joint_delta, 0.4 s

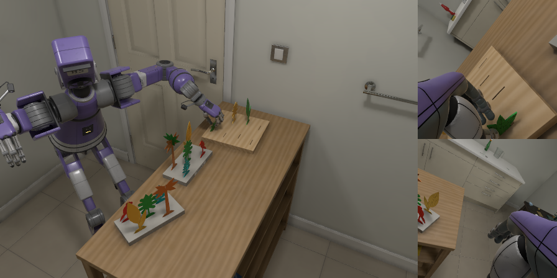R joints 157 78 -69 116 -81 108 -141, 377 -327 357, 0 0 -100, 100 0 0, 96, tips 15 -12 123, 21 106 124, 4 106 125, -13 107 122. L joints 141 116 -108 130 47 -78 38, 336 524 63, -13 27 -95, -89 -45 0, 14, tips 15 -33 124, 21 -61 125, 4 -62 125, -13 -61 121. Torso joints 363. Base. Camera 1410 -376 1042, -62 50 -61, 63 78 0

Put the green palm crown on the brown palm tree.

L513504479499489505500496t500498499i500503500m500501500r500500500 B500500500
